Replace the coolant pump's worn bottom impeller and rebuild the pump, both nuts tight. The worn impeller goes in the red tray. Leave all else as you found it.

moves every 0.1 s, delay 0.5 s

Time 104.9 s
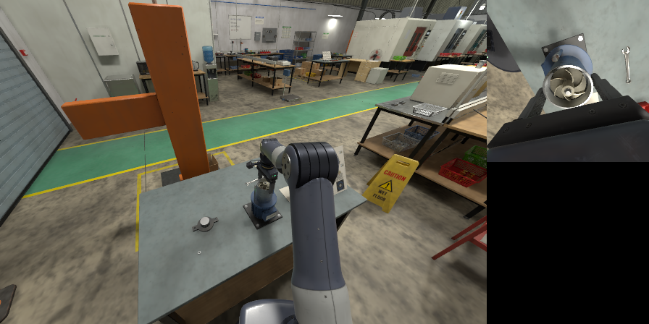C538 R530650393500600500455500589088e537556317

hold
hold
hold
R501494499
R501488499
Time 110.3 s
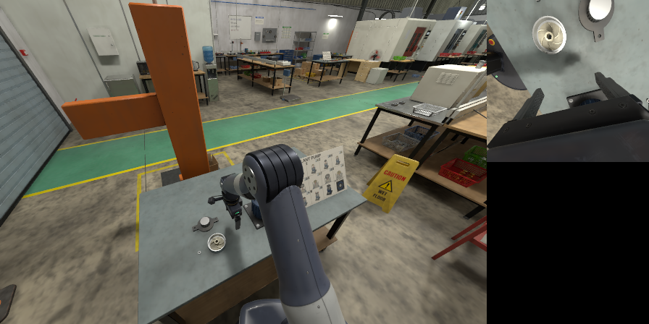C538 R490672361500600500455500589104e516553308

R539477530
R539480529
R533492524
R526504519
R515513511
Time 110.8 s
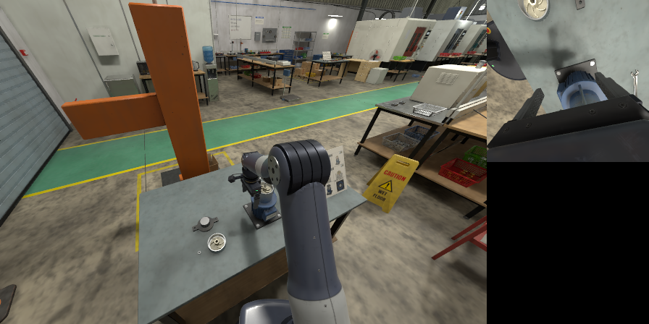C538 R513655379500600500454500589104e528551310

R505517503
R500514499
R500509498
R500505498
hold
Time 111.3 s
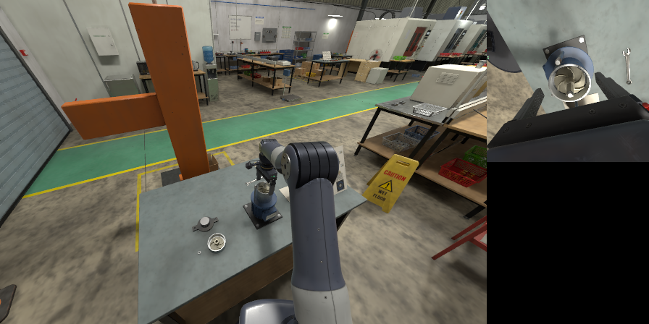C538 R530651393500600500455500589104e537555316

hold
hold
hold
R501498500501500500460
R501498500501500500460
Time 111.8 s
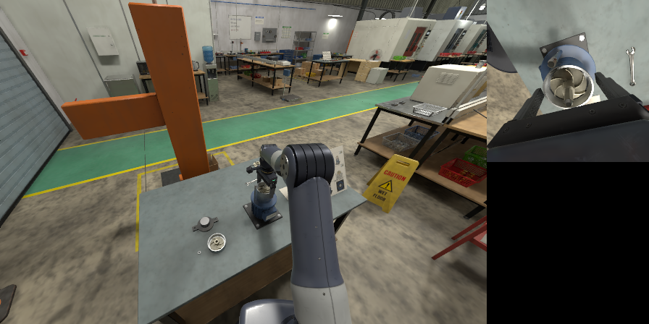C538 R530657393500600500455500589104e537558319

R501499500500500500460
R501499499500500500460
R501499499500500500490
R501499499500500500490
R500499499500500500490
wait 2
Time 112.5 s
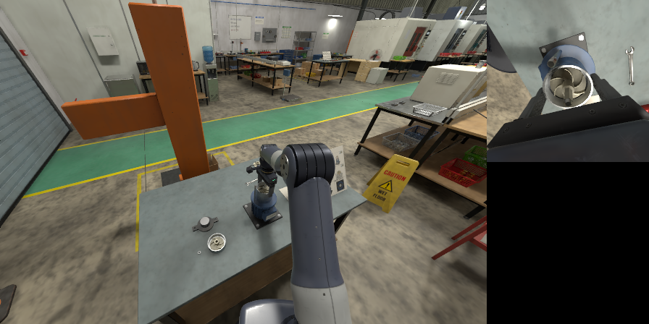C538 R530656393500600500454500589088e537558319

hold
R501495499
R501489499
R501480499
R500473499
R500469499
R500468500
R500467500
R497466499
